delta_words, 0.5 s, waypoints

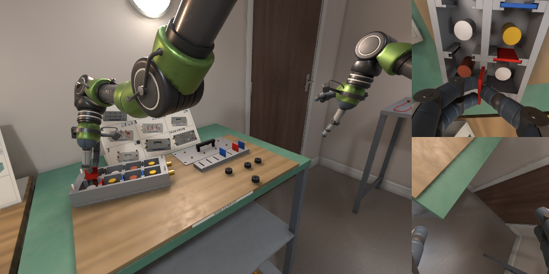R 403 218 673, -20 74 65, 20 -62 76, 126, tips 0 -75 146, 12 74 147, -12 74 147. L -377 300 528, -27 96 4, 25 11 -96, 0, tips 0 7 145, 12 -8 146, -12 -8 146. Base. Camera 404, -2 38 92, 100 6 0

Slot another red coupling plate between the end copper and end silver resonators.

R right 0i500500500m500500500 L left 5 down 13 near 2 tipaway 2 tipright 7t500481490i500514493m500517492 B500500500
